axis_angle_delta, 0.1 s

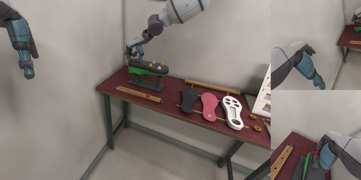R 779 -217 159, -1 -2 -100, 89 45 -2, 7, tips 24 39 134, 26 78 136, 9 54 93. L 537 270 336, 0 0 -100, -100 0 0, 119, tips 21 13 152, 30 -130 154, 6 -130 154. Base. Camera 86 195 497, 69 -43 -58, -50 -86 4

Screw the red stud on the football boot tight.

right position: 0.2 0.0 0.0; rotation: 0.06 0.01 1.00 8.0; gripper: 0.7; thumb: 0.0 0.0 0.0; index: 0.0 0.0 0.0; middle: 0.0 0.0 0.0
left position: 0.0 0.0 0.0
base: 0.0 0.0 0.0
